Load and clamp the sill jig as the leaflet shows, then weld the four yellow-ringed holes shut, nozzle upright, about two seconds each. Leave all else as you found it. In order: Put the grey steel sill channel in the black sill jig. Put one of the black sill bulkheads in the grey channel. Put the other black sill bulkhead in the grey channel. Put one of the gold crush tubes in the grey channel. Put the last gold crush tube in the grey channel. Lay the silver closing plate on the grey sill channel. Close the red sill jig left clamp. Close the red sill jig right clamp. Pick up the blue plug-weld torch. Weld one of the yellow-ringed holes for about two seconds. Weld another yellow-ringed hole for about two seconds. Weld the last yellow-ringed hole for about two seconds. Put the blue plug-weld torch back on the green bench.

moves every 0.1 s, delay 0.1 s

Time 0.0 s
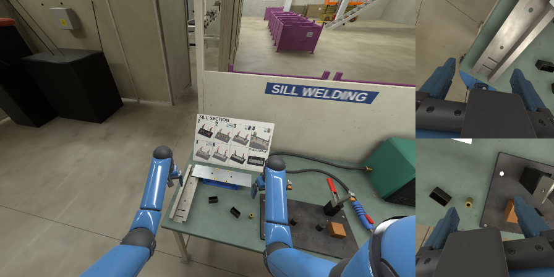C541 R570689358500600500598500519094e558654283 L455683366500600500598500519094e451640287

hold
R503496494503502499500
R509490485509505497500
R515484475511509496500 L500499499
R520479466511512495500
R523479462510513495500
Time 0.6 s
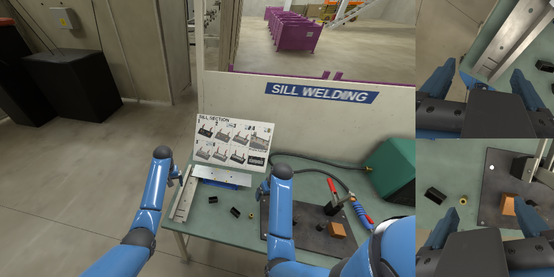C541 R577682348507599515600492506094e557658268 L455683366500600500598500519094e451640287

R526482462507513495500
R530487463505513496500
R533492464503513497500
R536497466502513498500
R540499469502513499500
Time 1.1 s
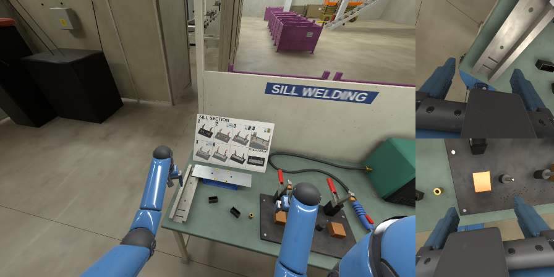C541 R594676328517596521597487481094e554660253 L455683366500600500598500519094e451640287

R543500474503513499500
R545500480504512499500
R542500486504511499500
R533500492504509499500
R520500497502505499500
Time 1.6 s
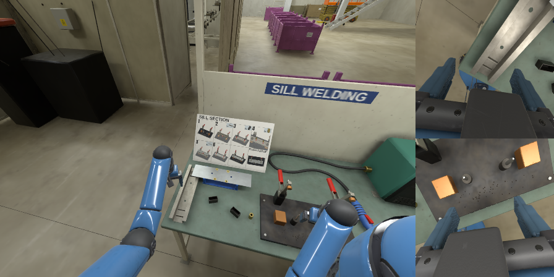C541 R616676318523594525590489459094e554660253 L455683366500600500598500519094e450640287

R508500499501502499500
R502500500
hold
hold
B501498496
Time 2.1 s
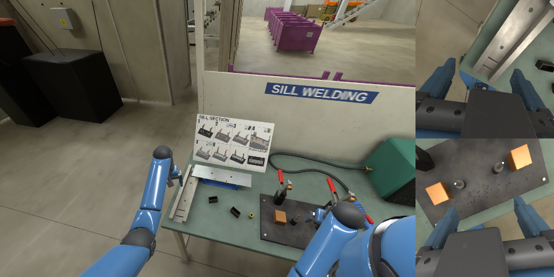C541 R618676318524594525590488458094e555660253 L455683366500600500598500519094e451640288

B504494486
B508489472
B512484459
B515479448
B518474439
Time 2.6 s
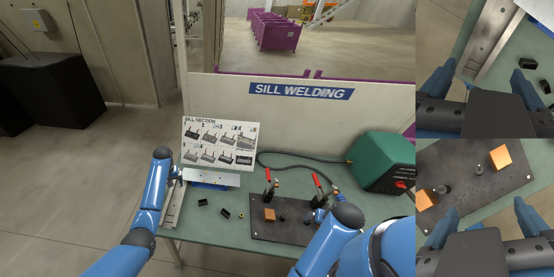C541 R618675318524594525590488458094e554660253 L456683366500600500598500519094e449640285

B519471432
B520471429
B520471428
B519471430
B518473434
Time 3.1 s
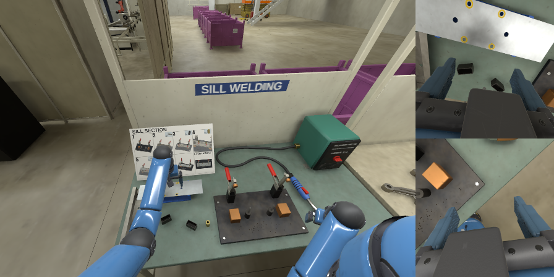C541 R617676318524594525590488458094e555659253 L455683366500600500598500519094e451640287

B516476442
B513481452
B510486464
B507491477
B503496490
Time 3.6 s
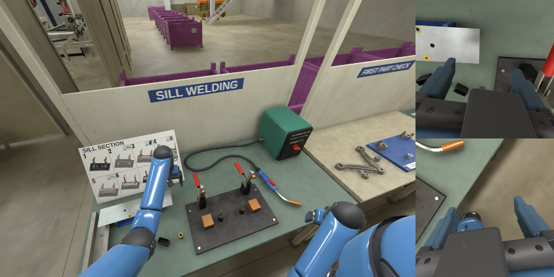C541 R617676318523594525590489458094e554659253 L455683365500600500598501519094e449640287

hold
hold
hold
R501500500
hold
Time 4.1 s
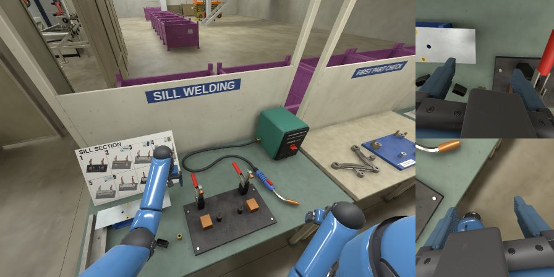C541 R618675318524594525590488458094e555660253 L455683366500600500598500519094e451640288

hold
hold
hold
hold
L489503491500499500500
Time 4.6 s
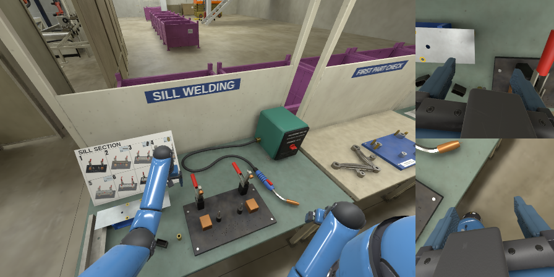C541 R618676318524594525590488458094e555660253 L455683366500600500598500519094e451640288

L477507483
L468511476500498500500
L462512471500498500500
L459513469500498500500
L460513469500497500500
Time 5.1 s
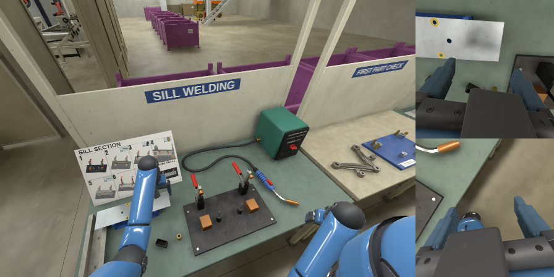C541 R618676318524594525590489458094e555660253 L437688352500600500598500522094e444648275

L460514470
L460514470500498500500
L461513470500497501500
L461513470499497501500
L460513470499498500500
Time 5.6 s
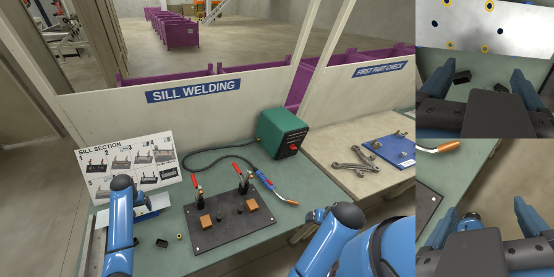C541 R617676318524594525590489458094e555660253 L415696335500600500596500527094e438654260

L460513469500498500500
L460513469500497501500
L460513470500497501500
L460513470500498500500
L460513470500498500500
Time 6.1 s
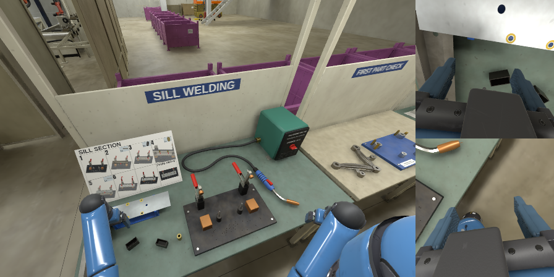C541 R617676318524594525590489458094e555660253 L393703318501600501595499531094e435657251

L460513470499497501500
L461513471499497501500
L469510476
L478507483500499501500
L488503492
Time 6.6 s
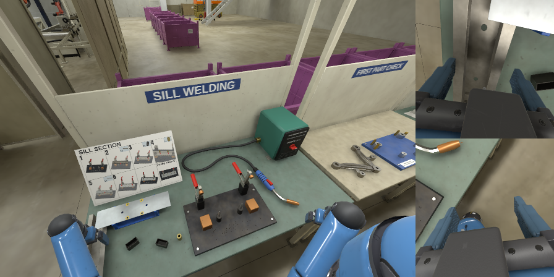C541 R618676318524594525590488458094e555660253 L375710304501600500594499535094e431657247

L496500498
hold
hold
hold
hold
L502507501
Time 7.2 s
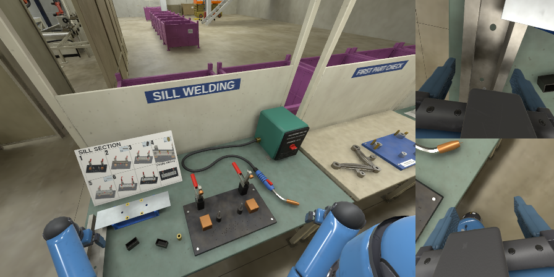C541 R617676318524594525590488458094e555660253 L374710303500600500594500535094e431657247

L503513501
L503513501
L501511501
L500510500
L500509499
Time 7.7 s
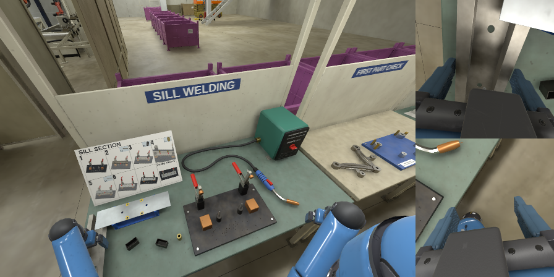C541 R617676318524594525590488458094e555660253 L375716304500600500594500535094e431657247

L500505499
L500501500
hold
L500500500500500499486
hold
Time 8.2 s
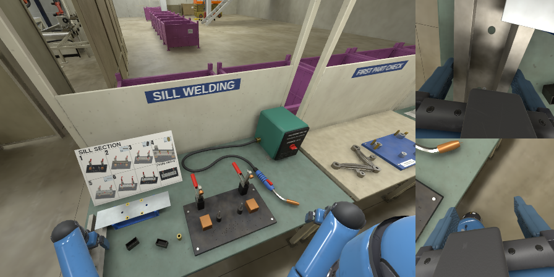C541 R617676318524594525590488458094e555660253 L375718304500600500594500535094e431657247

hold
hold
hold
hold
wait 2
L504496491
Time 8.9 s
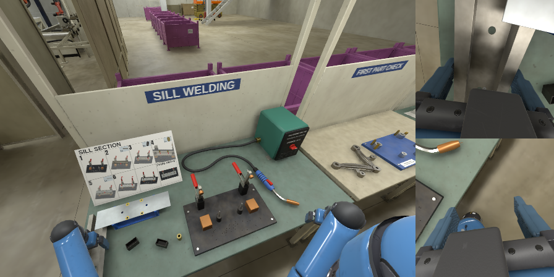C541 R618676318524594525590488458094e555660253 L375718304501600500594499535092e431657247

L507492481
L509491475
L510493473
L511493472
L510493473
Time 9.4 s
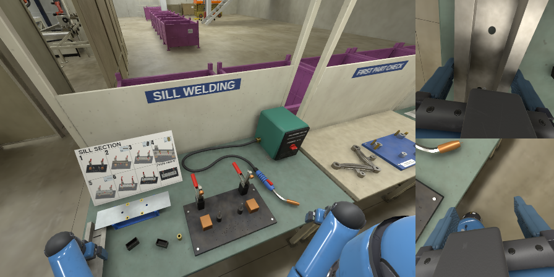C541 R618675318524594525590488458094e555660253 L380716291501600500594499535092e440659238

L510495473
L510496474
L510492475
L509485477
L511479483500501501500
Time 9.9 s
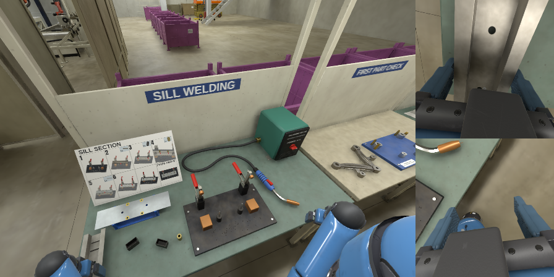C541 R618675318524594525590488458094e555660253 L386712276501600500594499535092e450660230

L515476490500502501500
L528478500500507500500
L541482509500512499500
L549483513500514500500
L552483513500515500500
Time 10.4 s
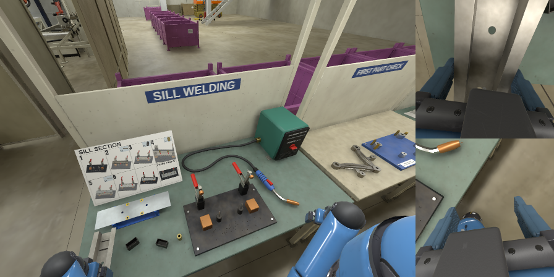C541 R618676318524594525590488458094e555660253 L403703278500600500598500520092e457658221

L552483513500515499500
L551484513501515499500
L551484514501515499500
L551485516501515499500
L551486518502515500500
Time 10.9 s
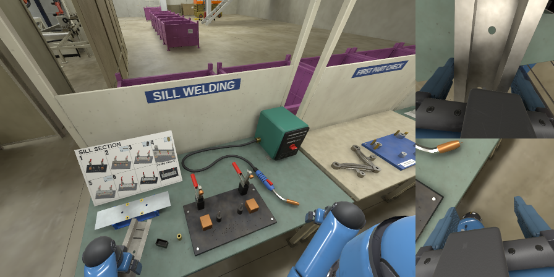C541 R618676318524594525590488458094e555660253 L431695286500600500600500491092e453657212

L552487520504516500500
L552488521505516499500
L551489522505515499500
L551489523505515498500
L551490523505515498500
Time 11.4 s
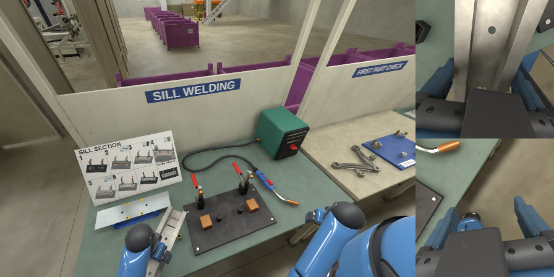C541 R618676318524594525590488458094e555660253 L459690297501600508593502462092e445659218

L551490523504515498500
L552489523503515498500
L552489524503515499500
L551490525502515499500
L549492526501515500500
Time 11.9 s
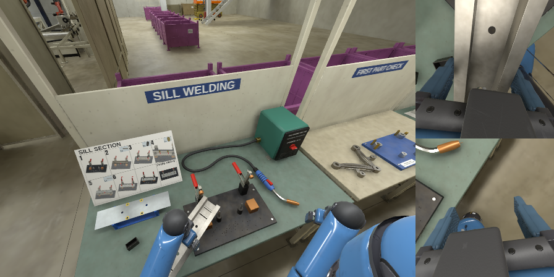C541 R618676318524594525590488458094e555660253 L486686310505599511578503437092e450659237

L548494528500515501500
L546496530498515501500
L544497533497515502500
L543499535497515503500
L542500535497515503500
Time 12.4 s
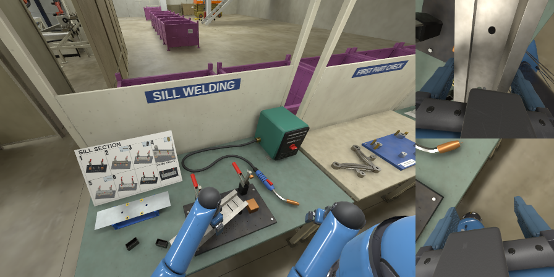C541 R617676318524594525590488458094e555660253 L513687329502600504553502415092e467652260

L541500535497514502500
L540499535497514502500
L533498529499511501500
L524497521501508499500
L513496511501504499500
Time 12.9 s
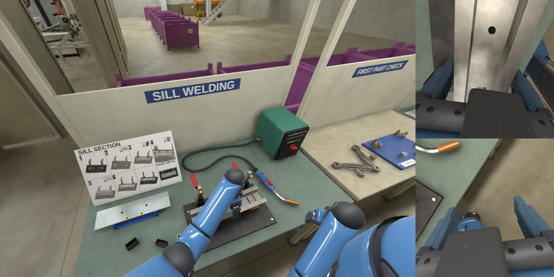C541 R617676318524594525590488458094e554659253 L529689343500600500535500406092e482638278

hold
hold
hold
hold
hold
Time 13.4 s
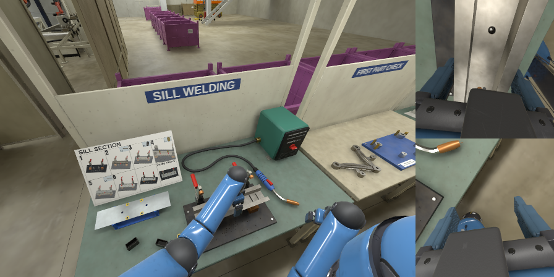C541 R618676318524594525590488458094e555660253 L530689344500600500534500406092e483637280

hold
L501496500
hold
hold
hold
L499502500500501500500
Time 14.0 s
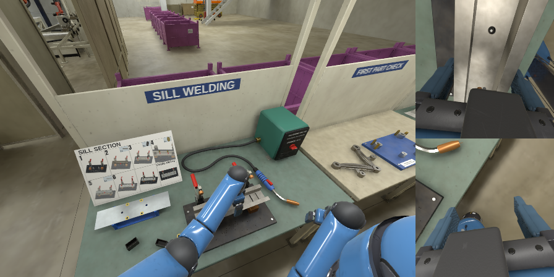C541 R617676318524594525590488458094e555660253 L531688344500600500534500406092e483636280

L498508499
L498512499499500501500
L499514499
L500516500
L500519499
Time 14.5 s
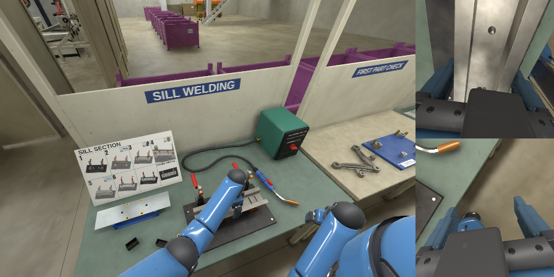C541 R617676318524594525590488458094e555660253 L530697344499600499534499406092e483636280

L500514499
L500507499
L500501499
hold
hold
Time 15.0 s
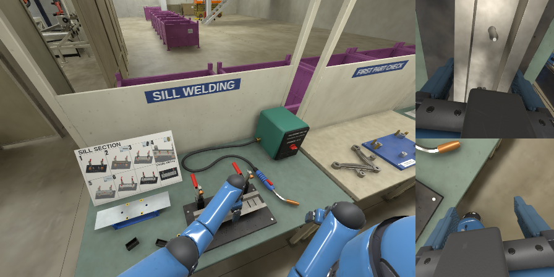C541 R617676318524594525590488458094e555660253 L530703344499600499534499406092e483636280

hold
L500497500
L500500500500500500510
hold
hold
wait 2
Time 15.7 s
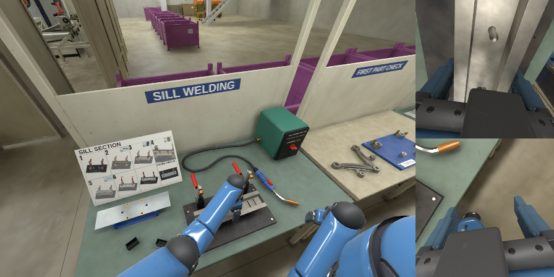C541 R618676318524594525590488458094e555660253 L530703345500600499533499406094e484635281

L499500499
L499500499
hold
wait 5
L499500499
hold
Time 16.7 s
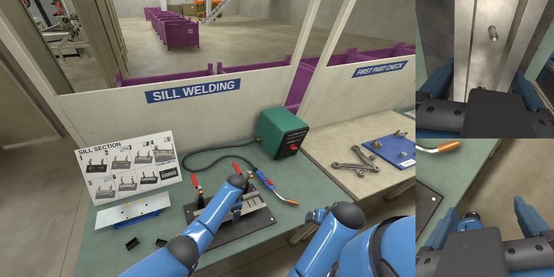C541 R617676318524594525590488458094e555660253 L530703344499600499534499406094e483636281

hold
hold
R485497499499496500460 L498488499
R468494499497491500460 L494477496501498500500
R455492498496487500460 L482477487501494500500
R447492498496485500500 L469481479502491501500
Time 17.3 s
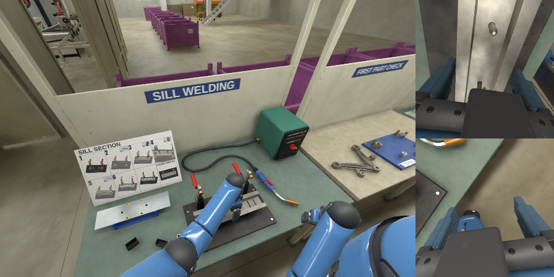C541 R608674318522595524593487467094e551659249 L527697343499600500536500407094e479640276

R444494498497484500500 L461485474502489501500
R444497498498484499460 L457487472502487501500
R444499499499484499474 L455489475503486501500
R444500499499484501500 L454489478504487501500
R444500499499484501500 L452490482506487500500
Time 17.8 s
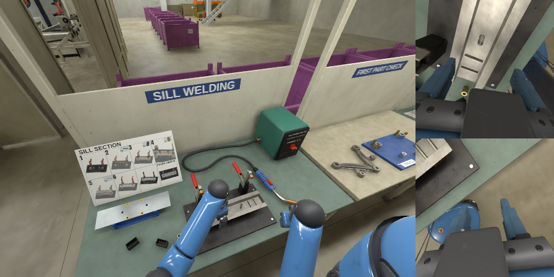C541 R578672317517595526599484496039e549658236 L506689330498600505556505417094e465653260

R444500500500483501500 L450492486507487499500
R443500500501483502500 L449493488506486499500
R443501500501483503500 L448493490505486500500
R443503499500483503500 L448493491504487501500
R443506499499483503500 L447493491503487501500
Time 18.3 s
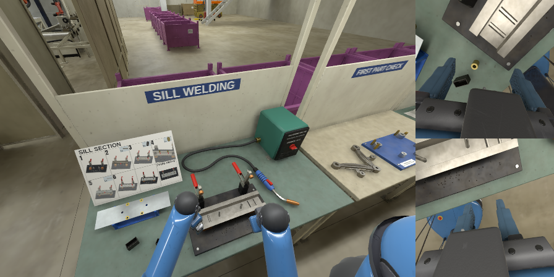C541 R547672316506595530595485527038e558657232 L478684322497599516575513435094e452659244

R444511499497483503500 L447493491503487502500
R445515499495483502500 L447494491503487502500
R446518498494483501500 L447494492503487501500
R447520497493483501500 L447494492503487501500
R448522497493483500500 L446495492501487501500
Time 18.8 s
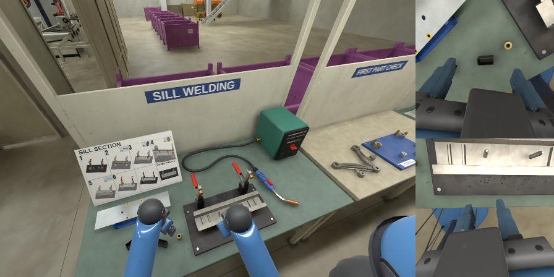C541 R517680315496597522582490556038e558659244 L449680317492597521588517456094e447660233

R449523498493484499500 L446496493500487501500
R449523498494484500500 L446496493500487501500
R448523498495483500500 L447496494501487500500
R448523499497483501500 L447496494501487500500
R448522499499484503500 L446496494501487500500
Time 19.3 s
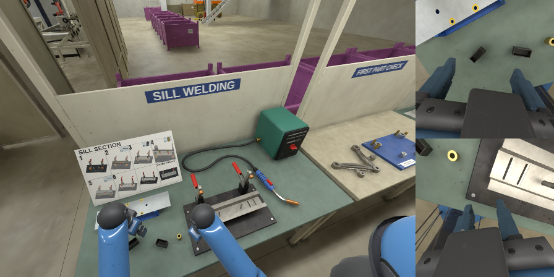C541 R489692313493599510560496580038e547659257 L420678313487597520596517479094e446659234

R449522498500484503500 L446496494502487500500
R449522498500483503500 L447496494502487499500
R448522499500483504500 L447497494502487499500
R450521499499484504500 L449497495503488500500
R459517500500487503500 L457497496503490501500
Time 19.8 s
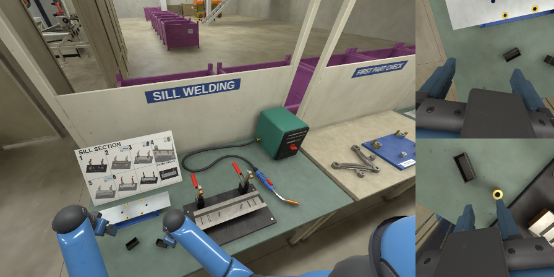C541 R461705312486599506533499595038e533656265 L391676309485597520599515503094e439659242

R470512500500491502500 L469497497502492501500
R484507500500495502500 L484498498
R495502500
hold
hold
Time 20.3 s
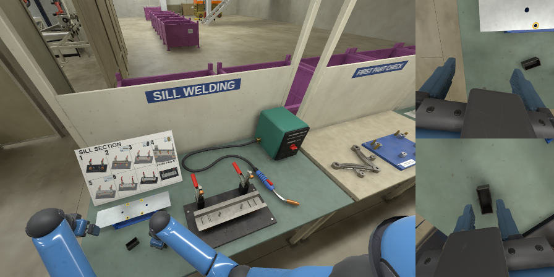C541 R450710312483599504521500598038e528655267 L380675308483596521598515512094e437658244

hold
hold
L499500501
L499500501
hold
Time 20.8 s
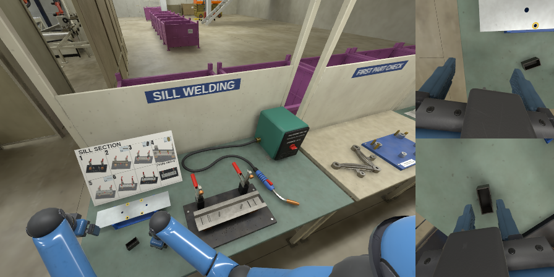C541 R450710312483598504521500598038e528655267 L380676308482596521598515512094e437658244

hold
R500508501
R498517501
R497519501
R497517501
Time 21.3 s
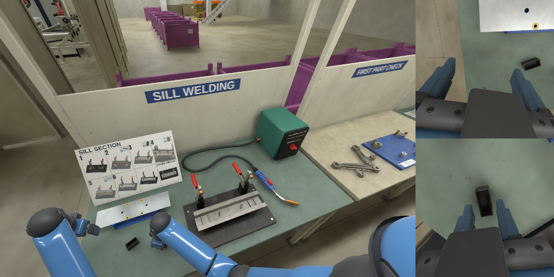C541 R449715312483598504521500598038e527654268 L380675309482596521598515512094e436658244

R499510500
hold
hold
R500499500500500500474
hold
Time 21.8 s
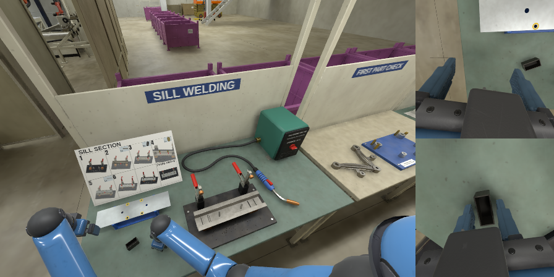C541 R449718312483598504521500598038e527654268 L380675309482596521598515512094e436658244

hold
hold
hold
hold
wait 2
R500488500
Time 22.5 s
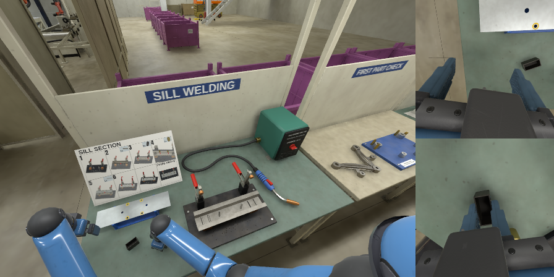C541 R449718312483598504521500598023e527654268 L380675308482596521598515512094e436658244

R502475500
R512470502500503500500
R524471505500506500500
R535474508500509499500
R543478510500511499500
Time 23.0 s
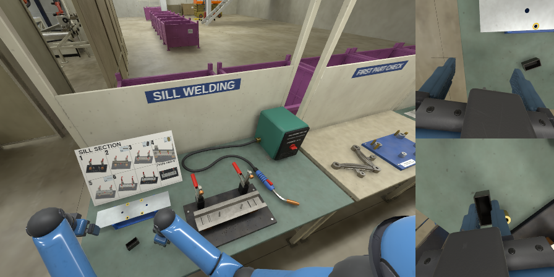C541 R461702315484598506531500595023e533656266 L380675309482596521598515512094e436658244

R546479511500512499500
R546479511499512499500
R546479511499512499500
R546479511500512499500
R546479511500512499500
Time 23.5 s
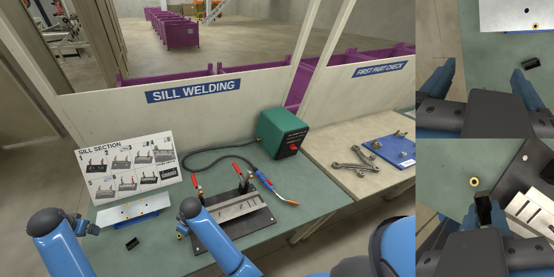C541 R483692320485599508550500587023e545659261 L380675308482596521598515512094e436658244

R547481512500512499500
R548484514501512499500
R548486516501512500500
R548489517502512500500
R548492518502512500500
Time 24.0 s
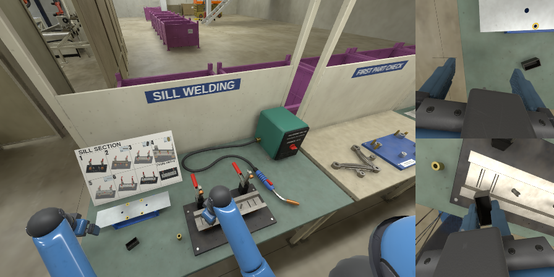C541 R509683329487598513568500573023e550659257 L380675308482596521598515512094e436658244

R548496519502512500500
R548499521501513499500
R548503522500513499500
R547506523499512499500
R546510524498512499500
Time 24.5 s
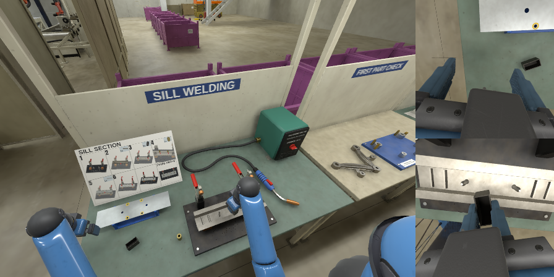C541 R536683340490598516583499556023e552659259 L380675309482596521598515512094e436658244

R545513525499512499500
R543515526500512500500
R541515525500512500500
R534512520501510499500
R525508515501507499500
